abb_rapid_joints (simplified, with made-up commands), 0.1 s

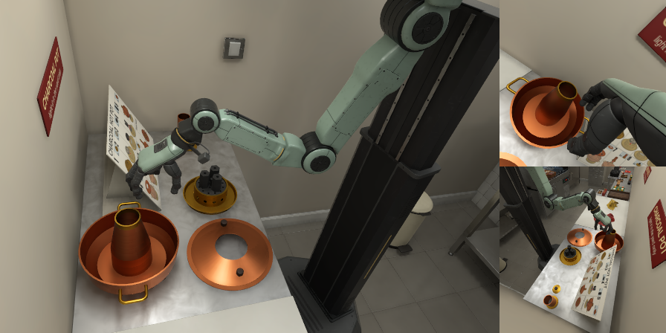R joints 19 13 102 3 -79 -4, 629 -164 236, -1 0 -100, 97 -26 -1, 75, tips 20 10 149, 31 104 150, 8 104 150, -13 48 80. Torso joints 829. Camera 824 536 942, -44 -63 -63, -87 47 14
MoveAbsJ [19.4,12.9,102.3,2.5,-78.6,-4.3], v10, fine, tool0;
g_MoveTo 75.4;
Set_thumb [19.8,9.5,148.5];
Set_index [30.6,104.0,150.0];
Set_middle [8.1,104.0,149.6];
Set_ring [-13.5,48.4,80.2];
Set_torso [829.0];

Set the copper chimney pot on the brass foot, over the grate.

MoveAbsJ [14.3,18.5,96.9,-2.8,-78.5,4.5], v400, fine, tool0;
g_MoveTo 75.5;
Set_thumb [19.8,9.7,148.5];
Set_index [30.7,103.6,150.0];
Set_middle [8.2,104.1,149.6];
Set_ring [-13.5,48.5,80.5];
